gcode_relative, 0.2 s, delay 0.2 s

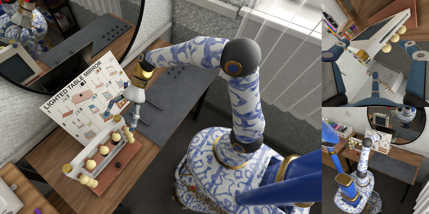R 481 205 257, -6 74 -67, -86 -38 -35, 123, tips 0 -72 147, 59 34 147, -59 34 147. Base. Camera 171 378 905, 30 -41 -86, -80 -60 0

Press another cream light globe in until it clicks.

G91 G1 X10.3 Y0.6 Z20.6 A-1.0 B-12.2 C13.9 S120.7
